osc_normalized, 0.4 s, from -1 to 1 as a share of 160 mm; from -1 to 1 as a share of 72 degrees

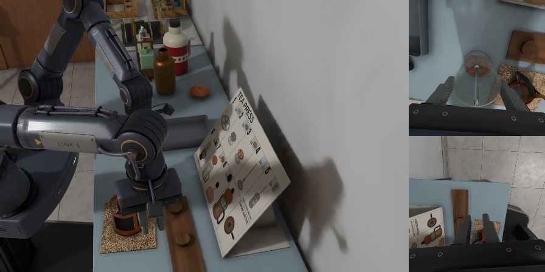R 536 -403 299, 0 0 -100, -92 -39 0, 20. L 433 -9 128, 0 0 -100, 33 -94 0, 80. Base. Camera 657 -877 912, -4 78 -63, 100 6 1

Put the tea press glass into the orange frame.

[0.000, 0.000, 0.000, 0.000, 0.000, 0.000, 0.63, 0.000, -0.028, 0.347, 0.000, 0.000, 0.000, -0.35, 0.000, 0.000, 0.000]
